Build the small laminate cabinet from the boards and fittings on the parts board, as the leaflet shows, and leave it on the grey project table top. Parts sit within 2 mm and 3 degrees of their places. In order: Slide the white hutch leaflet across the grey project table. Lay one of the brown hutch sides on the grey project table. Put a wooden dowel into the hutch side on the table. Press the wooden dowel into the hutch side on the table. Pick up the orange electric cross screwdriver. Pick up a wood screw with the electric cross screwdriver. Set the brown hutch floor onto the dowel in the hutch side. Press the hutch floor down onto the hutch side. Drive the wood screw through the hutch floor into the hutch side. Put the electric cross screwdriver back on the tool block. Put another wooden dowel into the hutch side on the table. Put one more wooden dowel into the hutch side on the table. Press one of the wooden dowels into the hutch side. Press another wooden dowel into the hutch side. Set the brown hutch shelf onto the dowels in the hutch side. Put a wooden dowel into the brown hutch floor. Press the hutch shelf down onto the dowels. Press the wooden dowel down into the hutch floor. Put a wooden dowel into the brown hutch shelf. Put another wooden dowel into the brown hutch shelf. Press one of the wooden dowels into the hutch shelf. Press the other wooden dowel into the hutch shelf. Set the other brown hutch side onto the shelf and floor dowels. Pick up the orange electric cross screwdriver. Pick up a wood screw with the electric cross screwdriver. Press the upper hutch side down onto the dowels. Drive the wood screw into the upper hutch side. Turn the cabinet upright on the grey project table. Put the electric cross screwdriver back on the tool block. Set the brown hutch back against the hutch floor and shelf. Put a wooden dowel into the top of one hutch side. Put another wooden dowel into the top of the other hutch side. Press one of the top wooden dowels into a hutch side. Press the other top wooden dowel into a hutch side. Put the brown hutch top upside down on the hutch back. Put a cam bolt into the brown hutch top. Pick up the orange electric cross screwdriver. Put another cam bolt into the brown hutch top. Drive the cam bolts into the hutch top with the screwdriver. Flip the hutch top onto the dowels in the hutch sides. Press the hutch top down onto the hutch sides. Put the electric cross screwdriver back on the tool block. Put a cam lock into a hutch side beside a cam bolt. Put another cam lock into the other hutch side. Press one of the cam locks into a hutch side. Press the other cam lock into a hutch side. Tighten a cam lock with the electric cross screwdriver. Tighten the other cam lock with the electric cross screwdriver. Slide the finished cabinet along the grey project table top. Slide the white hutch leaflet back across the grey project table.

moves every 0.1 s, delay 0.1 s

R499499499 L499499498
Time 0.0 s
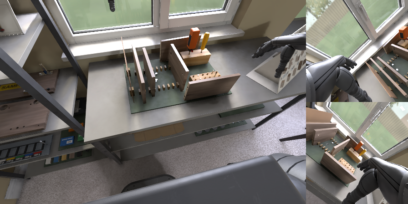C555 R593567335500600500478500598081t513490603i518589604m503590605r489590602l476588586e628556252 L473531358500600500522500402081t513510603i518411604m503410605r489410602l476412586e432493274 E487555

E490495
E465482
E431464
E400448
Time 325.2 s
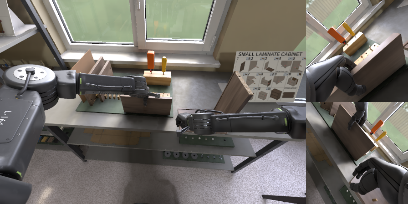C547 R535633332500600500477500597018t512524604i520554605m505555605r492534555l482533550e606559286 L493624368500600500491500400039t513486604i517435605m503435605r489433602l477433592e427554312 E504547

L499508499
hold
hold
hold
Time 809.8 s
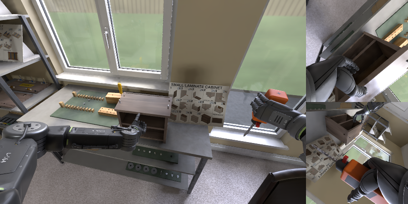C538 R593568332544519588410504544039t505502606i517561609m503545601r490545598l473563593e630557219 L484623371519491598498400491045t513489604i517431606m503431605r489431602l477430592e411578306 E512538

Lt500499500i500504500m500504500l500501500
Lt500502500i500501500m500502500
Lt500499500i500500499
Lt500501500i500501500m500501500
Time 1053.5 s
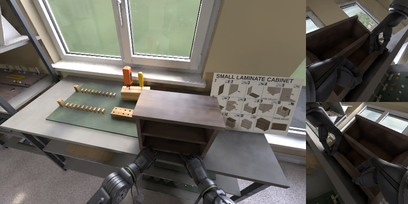C542 R535640309481577561476436573007t514540604i518579607m503541605r489546602l477547592e610606223 L505640314543577548449564443000t512464603i519457605m504460605r490458602l477426592e425624225 E512542

Rt500503499i500504499m500499500r499504501l500503500
Rt499502499i500506498m500499500r500516500l500516500
Rm501500500
Rt500510495i500498500m500497498
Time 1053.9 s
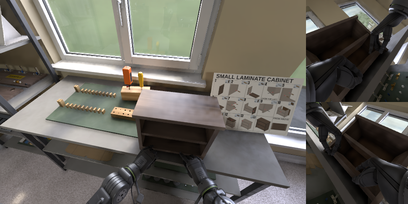C542 R535640309481577561476436573006t514541603i517580607m503540605r489549603l476550592e610606223 L505640314543577548449564443000t512464603i519457605m504460605r490458602l477426592e425624225 E512542

Rt504528482i500485502m501492495
Rt502520489i500491502m500494497
Rt502513491i500493500m501496497
Rt501508494i500492500m501498499
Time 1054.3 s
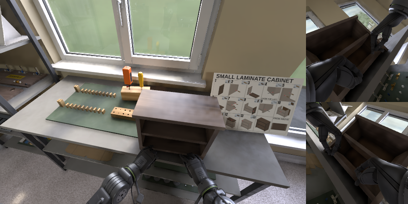C542 R535640309481577561476436573000t516560593i517571608m504534601r490559602l476560592e610606223 L505640314543577548449564443000t512464603i519457605m504460605r490458602l477426592e425624225 E512542

Rt500501499i500497500m500501500
Rt497476512i500511497m499508505r500495500l501495500
hold
Ri500508497r500495500l500495500
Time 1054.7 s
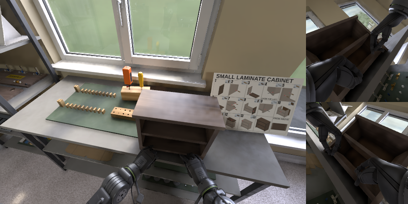C542 R535640309481577561476436573000t515557595i517571608m504536602r490558602l477559592e610606223 L505640314543577548449564443000t512464603i519457605m504460605r490458602l477426592e425624225 E512542

Ri500499499r500495500l500495500
Ri500495500r500495500l500495500
Ri500494500r500495500l500494500
Ri500495500r500495500l500494500
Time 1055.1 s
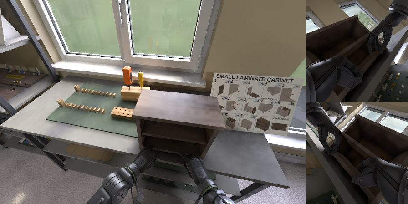C542 R535640309481577561476436573006t514540604i517576605m503540605r490551602l477552592e610606223 L505640314543577548449564443000t512464603i519457605m504460605r490458602l477426592e425624225 E512542

Ri500495500r500495500l500494500
Rt499492501i500490500m500505500r500498500l500499500
Ri501487501
Ri501489502
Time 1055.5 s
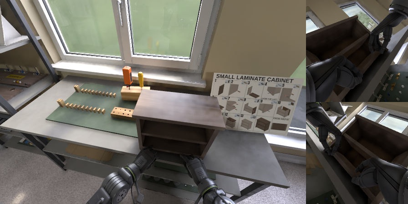C542 R535640309481577561476436573005t514538604i517568605m503542605r490545602l477546592e610606223 L505640314543577548449564443000t512464603i519457605m504460605r490458602l477426592e425624225 E512542

Ri501489501
Ri500487499
Ri499489498
Ri499493499
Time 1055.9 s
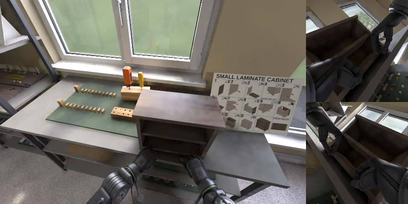C542 R535640309481577561476436573005t513531605i519553607m503545605r490546602l477547592e610606223 L505640314543577548449564443000t512464603i519457605m504460605r490458602l477426592e425624225 E512542

hold
hold
hold
R500504503 L500503504
R501508506 L501507508
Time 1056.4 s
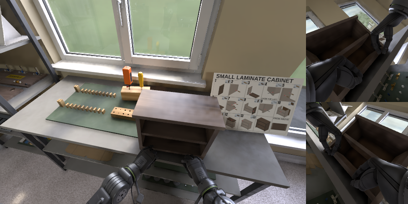C542 R535640309481577561476436573002t513531605i518546606m503545605r490546602l477547592e610606223 L505640314543577548449564443000t512464603i519457605m504460605r490458602l477426592e425624225 E512542

R502510509 L502510511
R502509510 L502510512
R502506510 L502507511
R502503510 L502503510
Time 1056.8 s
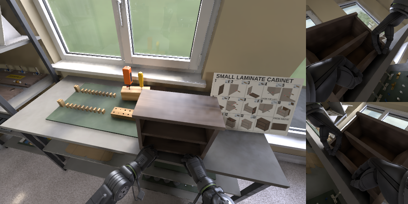C542 R536643311480577561476436573002t513531605i518546606m503545605r490546602l477547592e609608223 L505643318543577548449564443000t512464603i519457605m504460605r490458602l477426592e426625228 E512542

R501501510 L502501509
R501500510 L502500509
R502500512r500501500 L502500513500499500500
R503500516500501500500r499504501l500502500 L502501517
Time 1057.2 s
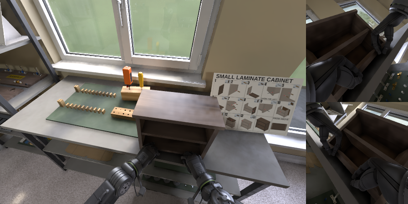C542 R536644315481577561476436573002t513531605i518546606m503545605r490544602l477547592e608608226 L506644321543576548449565444000t512464603i519457605m504460605r490462600l477426592e426626232 E512542

R503501521r498506501l500503500 L503501521r499496502
R504500524r498508502l500504500 L503501524499499500500
R504500527500501500500r498509503l499504500 L504501526
R504500529r498509503 L504501528
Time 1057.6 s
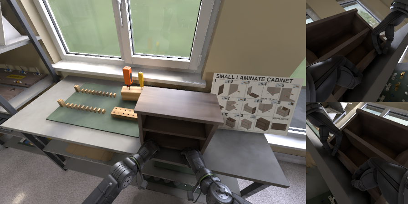C542 R537644320481577561477436573002t513531605i518546606m503545605r489545601l478549592e607609229 L507644327543576548449565443000t512464603i519457605m504460605r490461601l477426592e428627236 E512542

R504500530500501500500r499509503l499500500 L504500530500499500500
R504500531500501500500r500507503l500497500e495500522 L504500531
R505500531500502500500r501504503e495499523 L504500531500498500500
R504499529r501500501 L504500530
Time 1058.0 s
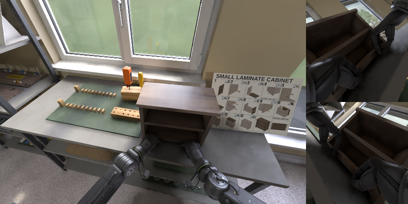C542 R539644330482576562478436573002t513531605i518546606m503545605r489549603l477550592e605610235 L508644336542577549450564442000t512464603i519457605m504460605r490462600l477426592e431628245 E512542

R503500525r500498500 L504500526
R503500521r500497498 L504500521500499500500
R502500514r499498498 L502500514
Rr498500498
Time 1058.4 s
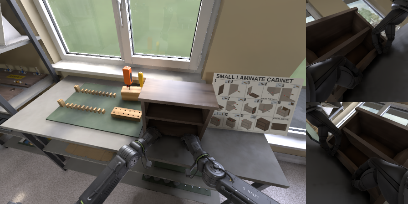C542 R540644338483576562479435573001t513531605i518546606m503545605r490545602l477548592e604610241 L510644345541576549451564441000t512464603i519457605m504460605r491463600l477426592e434629252 E512542

Rr498502499 Lt500498500
Rr498505501l499501501
Rr498508503 Lm500500499
Rr499511505
R501500503r501511505 L500500503
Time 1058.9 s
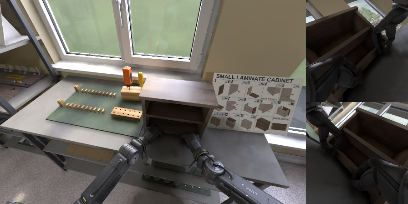C542 R540644340483576562479435573002t513531605i518546606m503545605r489544600l477548592e603610242 L510644346541576550451564441000t512464603i519457605m504460605r490462600l477426592e435629253 E512542

R501500509500501500500r503510505 L501500508
R502499516r503508504 L503500515
R503499525500501500500r501505503 L505500523500499500500
R505500531r499503501l500499499 L507500530
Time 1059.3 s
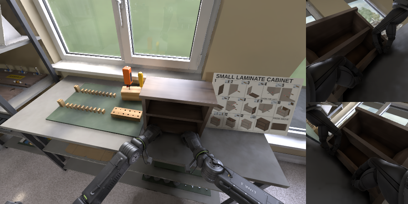C542 R541644342483576562480435574002t513531605i518546606m503545605r491548604l477548592e602610243 L510644349541576550451564441000t512464603i519457605m504459605r490461601l477426592e435629255 E512542

R507500535499501500500r496502499 L508500534500498500500
R508500536r495502497 L508500536
R509500536500502500500r495502497 L508500537
R508500536500502500500r496502498e488495525 L508499538500499500500t500499499
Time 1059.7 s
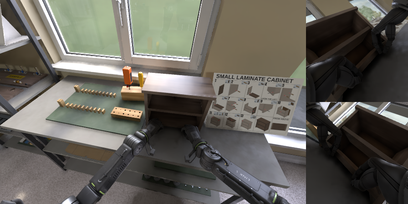C542 R543644353484577562481436574002t513531605i518546606m503545605r489546602l477547591e600609250 L513644359540576551452565440000t512464603i519457605m504459605r490463600l477426592e439628264 E512542

R508500537500502500500r499503501e486495526 L509499538500498500500
R508500538500502500500r502504504e485494527 L509499539
R508500538r504500503 L509499539500498500500
R507500538500502500500r504498502 L509499538
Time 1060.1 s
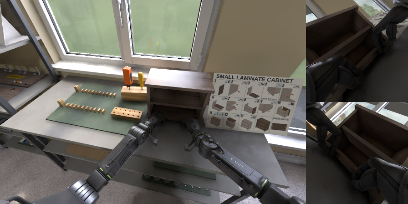C542 R546644365485577563482436574002t513531605i518546606m503545605r488545600l477547591e595608258 L516644371539576551454565439000t512464603i519457605m504459605r490463600l477426592e444624275 E512542

R507500537r504498502 L508499537500498500500
R507500536500502500500m500502501r502502503 L508499537
R508500536m500503502r499505503 L508499536
R507499535500502500500m500505503r497504501 L508499535499499500500
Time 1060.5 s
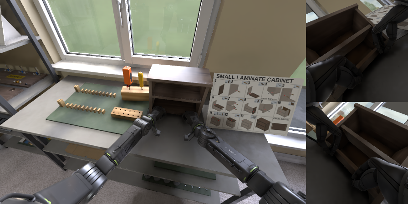C542 R548644377486576563484436575001t513531605i518546606m504544604r493543603l477547591e588607266 L519644383538576552455565439000t512464603i519457605m504459605r490463600l477426592e449619286 E512542

R507499532m500507503r495506499 L507499532
R506499528r493509499 L506499528
R505499523500501500500m499504500r493509498 L504499523500499501500
R503500516m499500498r495507498 L502499517
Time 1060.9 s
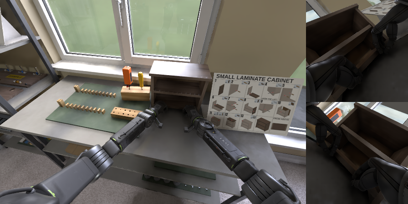C542 R551644388487576563485435575003t513531605i518546606m504549607r488547602l477547591e579605274 L521644394538576552456565438000t512464603i519457605m504459605r490462600l477426592e453610298 E512542

R501500508m500497498r500503500 L500499510
Rm500496499r505499503 L500499504500499500500
Rr506490501
Rm500498500r505490500 L500499498t500498500
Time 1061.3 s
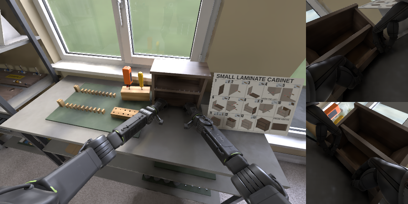C542 R552644392487576563485435575003t513531605i518546606m503547605r487550601l477547591e573604277 L522644399537577553456564438000t512464603i519457605m504459605r490462600l477426592e455604302 E512542

Rr502494500
Rr499502501
Rr498504501
hold
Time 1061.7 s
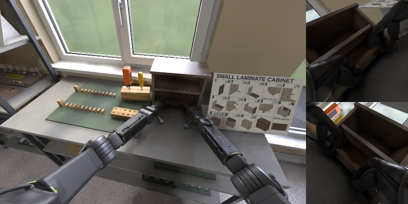C542 R551644392487576563485435575002t513531605i518546606m503546605r491542602l477547591e573604277 L522644399537576553456564437000t512464603i519457605m504459605r490462600l477426592e456605301 E512542

Rr499502500
R499498498
hold
hold
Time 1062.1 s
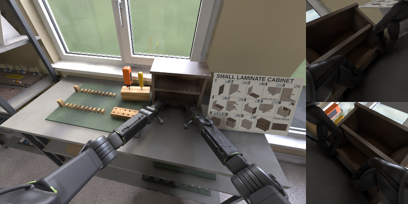C542 R551644392488576563485435575002t513531605i518546606m503545605r490546602l477547591e573604277 L522644399537576553456564437000t512464603i519457605m504459605r490462600l477426592e456605301 E512542

hold
hold
R498493490 L500495487499501500500
R496488479 L496490478
R495484468501500501500 L491486473497501498500
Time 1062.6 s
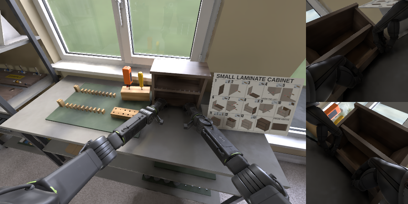C543 R551644391488576563485435575002t513531605i518546606m503545605r489546602l477547591e575604276 L522644398537577553456564437000t512464603i519457605m504459605r490461601l477426592e455606301 E512542

R496482460503499502500e543499474 L485484476495500496500e484522476
R500479455506498504500 L480485484490501493500e479509489
R503475452509498506500 L477487492485501490500e474498501
R505471450511497507500 L475487497482502489500t500499499e470490509
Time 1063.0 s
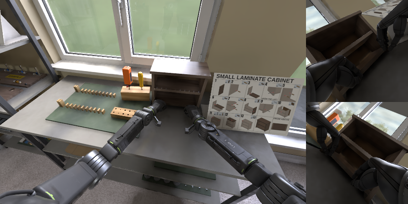C542 R550638380486574566486433573002t513531605i518546606m503545605r489546602l477547591e590604268 L518640390540578548458562434000t512464603i519457605m504459605r490458602l477426592e450614292 E512542

R506469449512497507500 L474488498480502488500e471487512
R507468449513497507500 L474487499480503488500
R507468450513497507500 L474487499480503487500
R507468450513497507500 L474487499481502487500
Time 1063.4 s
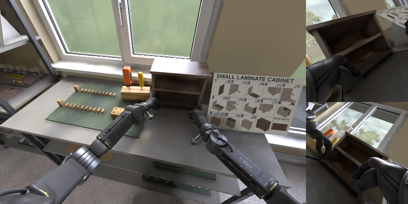C542 R552628364479564574490424564002t513531605i518546606m503545605r489546602l477547591e598609251 L510636389551581530464551422000t512464603i519457605m504459605r490458602l477426592e440611295 E512542

R507468450513497507500 L474487499481502487500
R507468449514497507500 L475488499480502488500
R507469449514498507500 L476488499480502488500
R507470449513498507500 L479488498481501488500
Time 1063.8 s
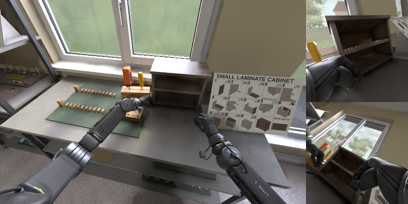C542 R553617348471551581494415552002t513531605i518546606m503545605r489546602l477547591e597616232 L502632389563577510468538413000t512464603i519457605m504459605r490458602l477426592e434607297 E512542

R509471450513498507500 L481489497481499489500
R509471450513498507500 L486489496481497490500
R509472452513499507500e438515457 L490489495481496491500
R506480465e456508471 L495490494481494492500t500498500
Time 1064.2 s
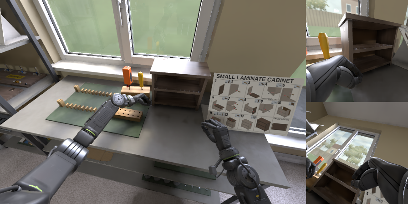C542 R555607331465537586500408539002t513531605i518546606m503545605r489546602l477547591e581625213 L496628388573568494473521406000t512464603i519457605m504459605r490458602l477426592e432604299 E512542

R504489480e474504486 L499490493482493493500
R502496493502500501500e488502496 L504491491482491494500
Re495501500 L508491490482490495500
L512491489482488496500
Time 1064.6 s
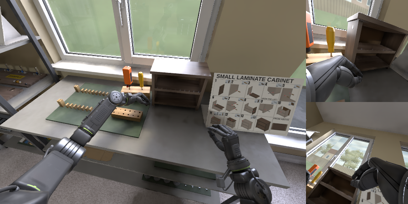C542 R557602323463529588504406533002t513531605i518546606m503545605r489546602l477547591e570627205 L495625386579559486481503402000t512464603i519457605m504459605r490458602l477426592e429603299 E512542

L515490488482487497500
L517490487482486497500
L518491487482486498500
L516492488483487498500
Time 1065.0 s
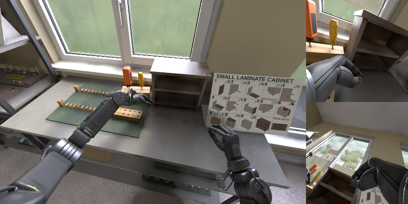C542 R557602323463528589504405532002t513531605i518546606m503545605r489546602l477547591e570627205 L500622382584553486495482402000t512464603i519457605m504459605r490458602l477426592e428604298 E512542

L515493489485489498500
L511494491489492498500
L508495494492494499500
hold
